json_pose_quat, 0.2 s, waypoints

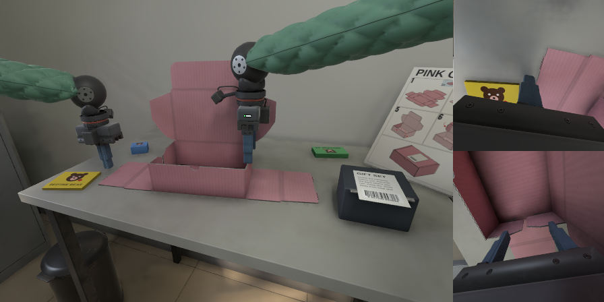R 768 -111 87, 1 0 -100, 100 9 1, 76. L 730 309 25, 0 -3 -100, 9 -100 3, 0. Base. Camera 225 -213 321, 88 27 -39, 28 -96 -3
{"right": {"position": [0.768, -0.111, 0.087], "rotation": [0.004, 0.676, 0.737, 0.004], "gripper": 0.076}, "left": {"position": [0.730, 0.309, 0.025], "rotation": [0.016, 0.999, 0.046, 0.001], "gripper": 0.000}, "base": [0.000, 0.000, 0.000]}

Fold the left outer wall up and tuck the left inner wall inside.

{"right": {"position": [0.765, -0.111, 0.073], "rotation": [-0.002, 0.676, 0.737, 0.001], "gripper": 0.078}, "left": {"position": [0.731, 0.299, 0.008]}}
